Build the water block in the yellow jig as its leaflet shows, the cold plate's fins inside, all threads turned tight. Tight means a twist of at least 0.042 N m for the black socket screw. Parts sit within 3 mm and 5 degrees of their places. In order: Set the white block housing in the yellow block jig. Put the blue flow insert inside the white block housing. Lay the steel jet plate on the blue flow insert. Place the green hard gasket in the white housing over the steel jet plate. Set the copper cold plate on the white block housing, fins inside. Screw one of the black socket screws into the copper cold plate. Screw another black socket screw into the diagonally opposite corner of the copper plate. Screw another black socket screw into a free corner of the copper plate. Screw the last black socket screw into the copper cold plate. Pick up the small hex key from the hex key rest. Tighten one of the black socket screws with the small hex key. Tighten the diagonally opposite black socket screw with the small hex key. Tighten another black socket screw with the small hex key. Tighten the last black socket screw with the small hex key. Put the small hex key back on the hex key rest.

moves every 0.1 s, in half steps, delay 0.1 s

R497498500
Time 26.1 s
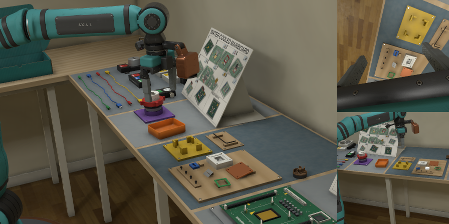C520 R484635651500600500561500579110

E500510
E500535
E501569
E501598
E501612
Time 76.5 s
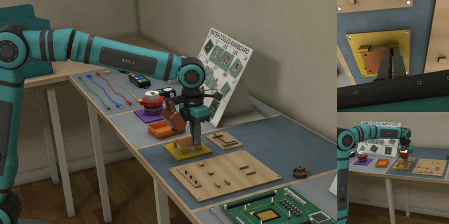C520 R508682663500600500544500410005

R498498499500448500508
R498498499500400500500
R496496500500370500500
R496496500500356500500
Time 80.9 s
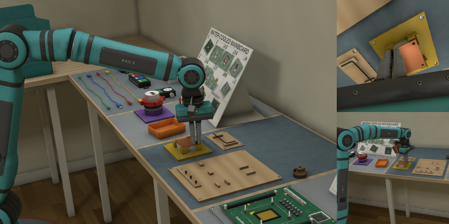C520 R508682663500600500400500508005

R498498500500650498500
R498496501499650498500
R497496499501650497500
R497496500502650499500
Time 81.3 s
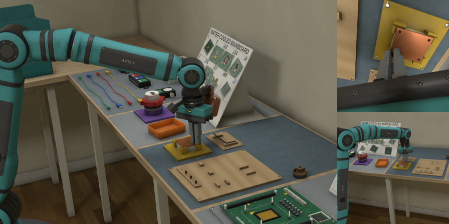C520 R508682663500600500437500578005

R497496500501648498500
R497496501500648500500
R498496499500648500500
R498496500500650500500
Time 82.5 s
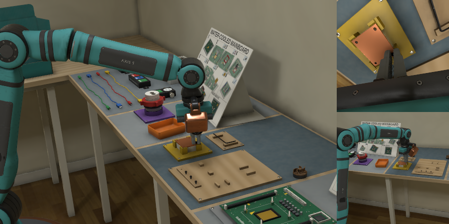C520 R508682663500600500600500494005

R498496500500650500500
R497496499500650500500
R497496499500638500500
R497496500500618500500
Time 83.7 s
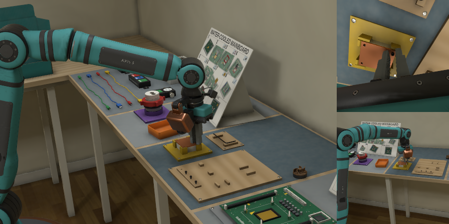C520 R508682663500600500590500457012

R497496499500352500500
R498496499500352500500
R498498500500350500500
R498498500500350500500
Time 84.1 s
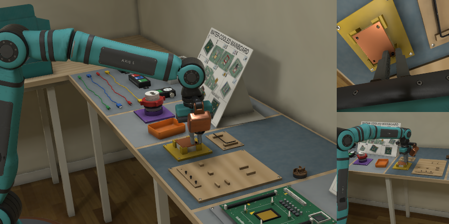C520 R508682663500600500597500525012

R497496501500350500500
R497496501498350499500
R497496500499350499500
R497496500500350500500
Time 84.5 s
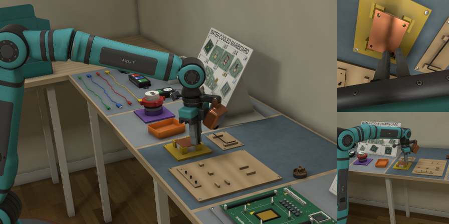C520 R508682663500600500549500587012

R497498499500350500500
R498498498500352500500
R498498498500352500500
R496496499500352500500
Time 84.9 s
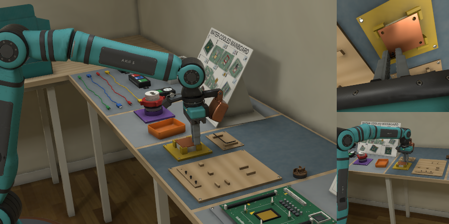C520 R508682663500600499471501596012

R498496499500350500500
R497496501500350500500
R497496500500350500500
R497498499501350502500
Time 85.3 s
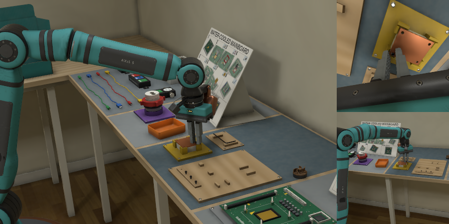C520 R508682663501600499411501545012

R497498499501350502500
R498498500500350502500
R498498500500352500500
R498496501500352500500
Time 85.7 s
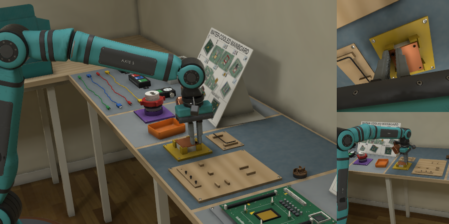C520 R508682663500600500406500467012

R498496499500358500500
R498496499500374500500
R497498500500400500500
R497498499500438500500
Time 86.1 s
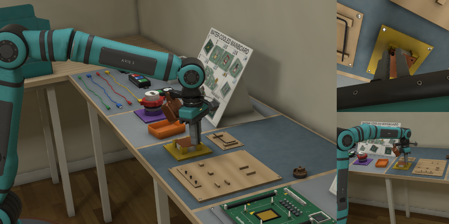C520 R508682663500600500453500412012

hold
hold
hold
hold
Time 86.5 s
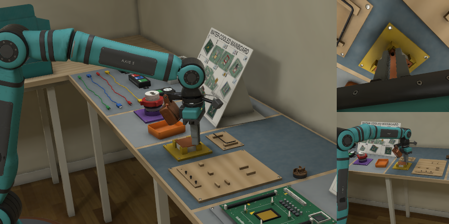C520 R508682663500600500472500404012

R498496501499524498487
R498496501499552498500
R498496501499590498500
R498496501500618500500
R497496499500638500500
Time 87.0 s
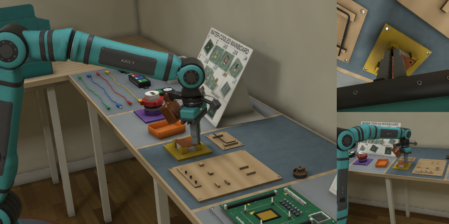C520 R508682663501600500452500412005

R497496500500646500500
R497496500501650498500
R497496501501650498500
R498496499501650498500
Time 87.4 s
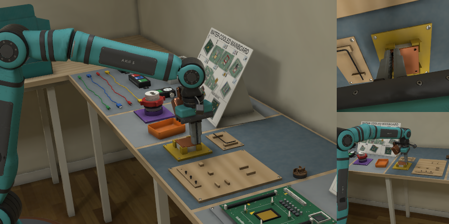C520 R508682663500600499402500478005

R498496500500648500500
R498496500502648500500
R498496501502648499500
R497496499501650497500
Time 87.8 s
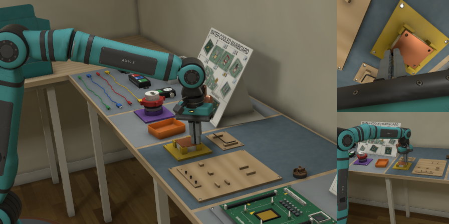C520 R508682663500600499411500547005

R497496500499650498500
R497496500498650499500
R497496501500650500500
R498496499501650498500
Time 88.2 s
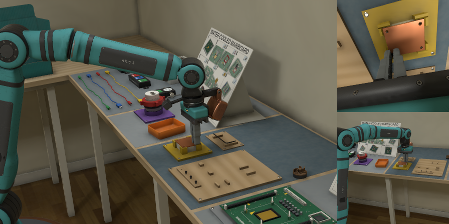C520 R508682663500600500472500596005

R498496500500650498500
R498496500500650498500
R498496501500648500500
R497496499500648500500
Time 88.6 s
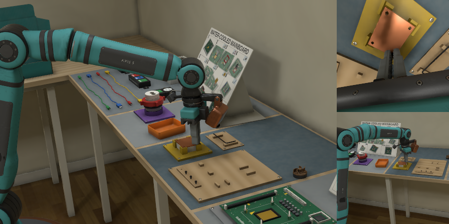C520 R508682663500600500550500586005

R497496500500648500500
R497496500500650500500
R498496499500650500500
R498496500500650500500
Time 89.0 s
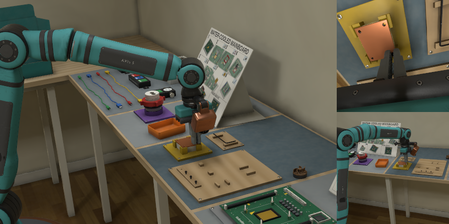C520 R508682663500600500599500514005

R498496500500650500500
R498496500500650500500
R498496501502650499500
R497496499502636499500
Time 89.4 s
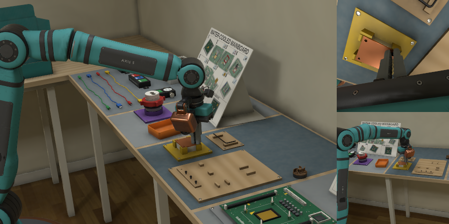C520 R508682663500600499584499446005

R497496500501616499500
R497496500500568500500
R498496499500510500510
R498496499500446500508
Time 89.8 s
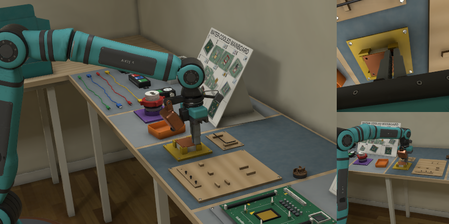C520 R508682663501600500534499406005

R498496499500398500500
R496496498500370500500
R497496501499356502500
R497496500499352501500
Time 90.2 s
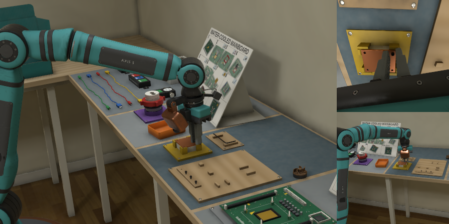C520 R508682663501600500573499432013

R497498500500350500500
R497498499500350500500
R496496499500352500500
R498496500500352500500
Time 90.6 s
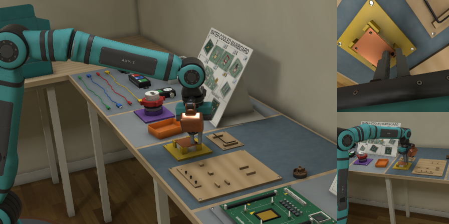C520 R508682663500600500600500496013

R498496502500352500500
R498498499500350500500
R497498501500350500500
R497496500500350500500
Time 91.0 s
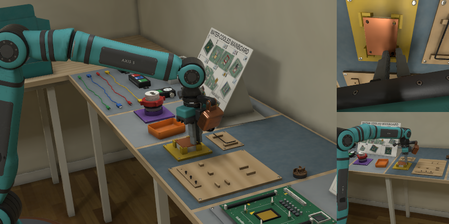C520 R508682663500600500565500576013

R497496500500350500500
R497496499500350500500
R498498498500350500500
R498498500500352500500
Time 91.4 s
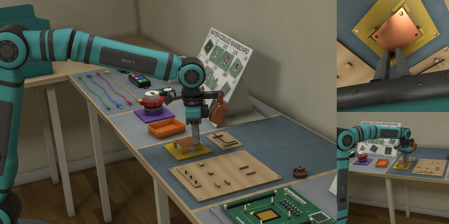C520 R508682663500600499500501600013

R498498500500352500500
R498496499500352500500
R498496499500350500500
R497496500500350500500
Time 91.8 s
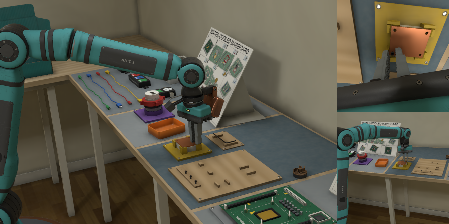C520 R508682663500600499428501570013

R497498499501350502500
R497498499501350502500
R498498498500350502500
R498496500500350500500
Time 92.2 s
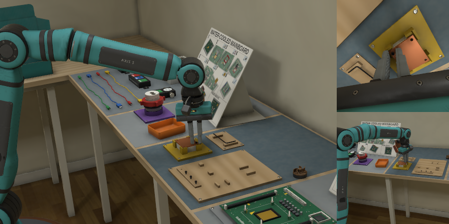C520 R508682663500600500400500496013

R498496501500352500500
R497496501500358500500
R497498500500376500500
R497498500500400500500
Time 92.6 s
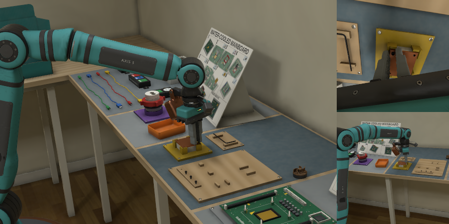C520 R508682663500600500433500426013

R497496499500438500500
R497496499
hold
hold
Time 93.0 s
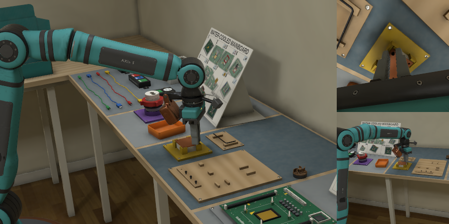C520 R508682663500600500471500404013

hold
R498498501500524500487
R498498501500552500500
R498498501500590500500
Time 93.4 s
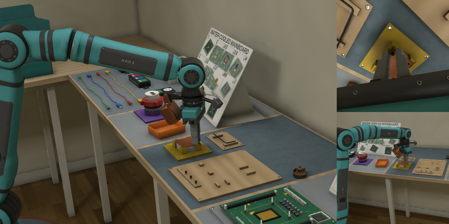C520 R508682663500600500463500407005

R497498499500618500500
R497498499500638500500
R497498500500646500500
R497498500500650500500
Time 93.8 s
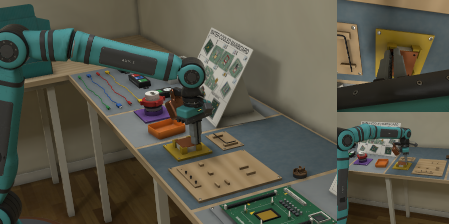C520 R508682663500600500419500442005

R497498501501650498500
R497498501501650498500
R498498500500648498500
R498498500500648498500
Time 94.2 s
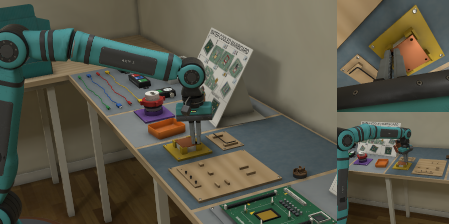C520 R508682663500600500402500519005

R498498501499650498500
R497498499499650498500
R497498500500650500500
R497498500501650498500
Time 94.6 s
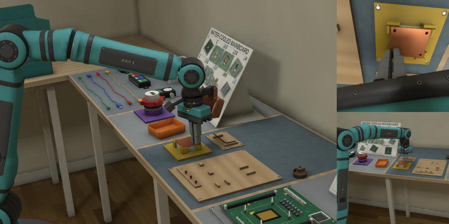C520 R508682663500600500445500584005

R497498501501650498500
R498498499501650498500
R498498500500648500500
R498498500500648500500
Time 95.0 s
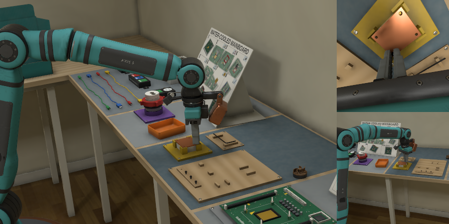C520 R508682663500600500523500597005

R498498501500648500500
R497498499500650500500
R497498500500650500500
R497498500500650500500
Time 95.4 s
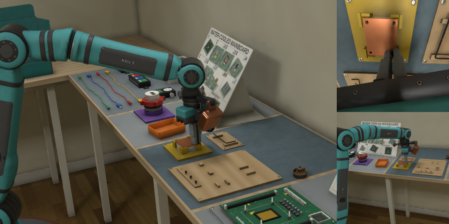C520 R508682663500600500586500552005

R498498499500650500500
R498498500500650500500
R498498500500650500500
R498498500500648500500
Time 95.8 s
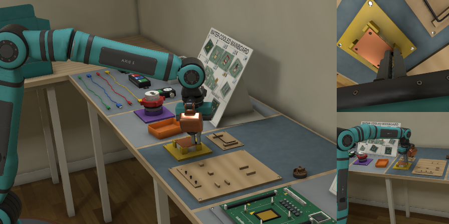C520 R508682663500600500596500474005

R497498499500648500500
R497498499500636500500
R497498500501618499500
R497498500501568498500
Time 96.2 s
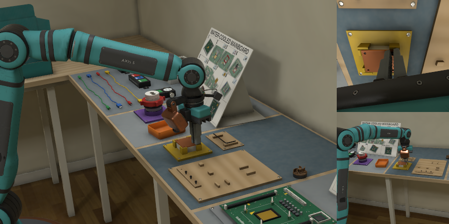C520 R508682663500600500550500414005

R497496501500510500510
R498496499500446500508
R498496499500398500500
R496496498500370500500
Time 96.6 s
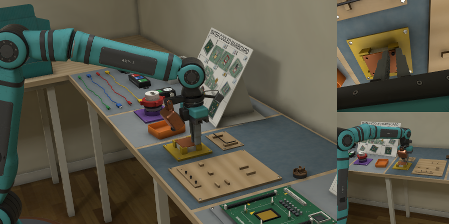C520 R508682663500600500545500411013

R496496500500356500500
R497498500500352500500
R497498500500352500500
R498498501500352500500
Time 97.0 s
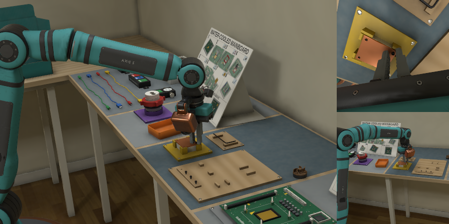C520 R508682663500600500594500466013

R498496500500350498500
R498496500500350498500
R498496500500350498500
R496496499500350500500
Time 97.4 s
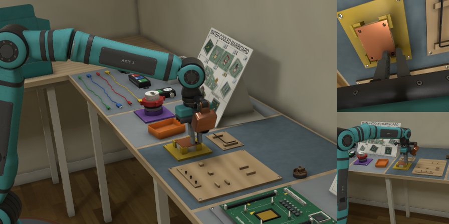C520 R508682663500600500590500544013

R498496499500350500500
R497496500500350500500
R497498499500352500500
R497498499500352500500
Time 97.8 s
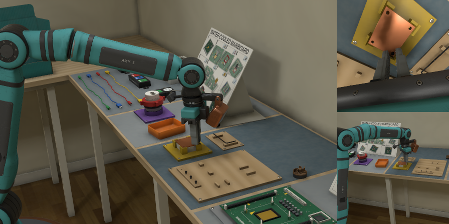C520 R508682663500600500520500598013

R498498498500352500500
R498496500500350500500
R498496500500350500500
R497496501500350500500
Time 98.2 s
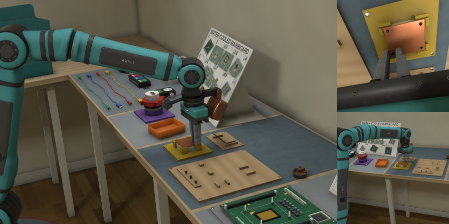C520 R508682663500600500452500588013

R497498501500350500500
R497498500500350500500
R497498499500350500500
R497496499500352500500
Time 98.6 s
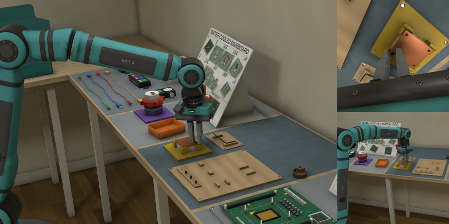C520 R508682663500600500403500526013

R498496498500352500500
R498496500500352500500
R498498500500350502500
R497498501499356502500
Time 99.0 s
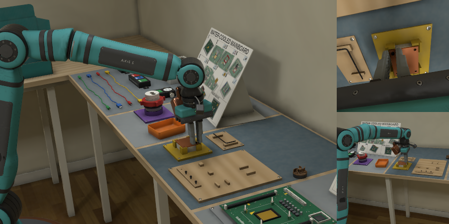C520 R508682663501600500414500449013

R497498500499374502500
R497496500500402500500
R497496499500438500500
hold
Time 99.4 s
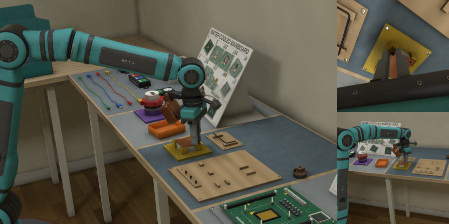C520 R508682663500600500464500407013

hold
hold
hold
R498498501500524500487
R498498501500552500500
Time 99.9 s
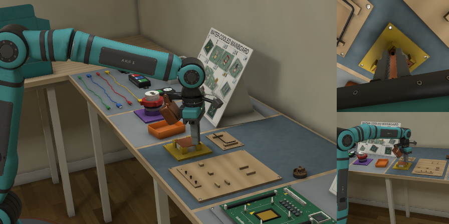C520 R508682663500600500472500404013

R498498501499592498500
R498498501499620498500
R497498499501638497500
R497498500502646499500
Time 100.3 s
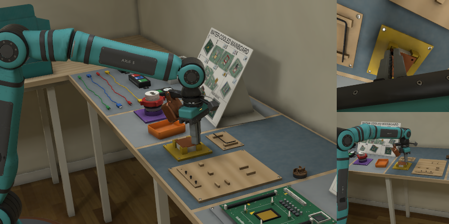C520 R508682663500600499438500421005

R498498499501648498500
R498498499501650498500
R498498499501650498500
R498498500500650498500
